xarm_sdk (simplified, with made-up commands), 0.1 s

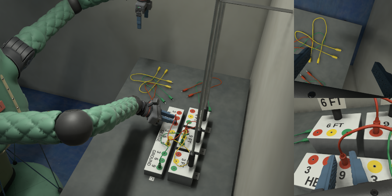R 824 291 70, 85 29 -44, 32 -95 0, 23. L 539 720 302, 0 0 -100, 0 100 0, 110. Base. Camera 1032 -835 1249, -21 71 -68, 95 30 1
right.set_servo_cartesian([824.3, 290.5, 70.5, 180.0, -63.7, 19.0])
right.set_gripper_position(180)
left.set_servo_cartesian([539.4, 719.9, 302.1, -180.0, -0.1, -180.0])
left.set_gripper_position(850)
base.move(0.0, 0.0, 0.0)

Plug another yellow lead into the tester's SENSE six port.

right.set_servo_cartesian([801.1, 282.4, 103.5, 179.9, -63.7, 19.0])
left.set_servo_cartesian([539.3, 719.8, 302.0, -179.9, -0.2, -180.0])
base.move(0.0, 0.1, 0.0)
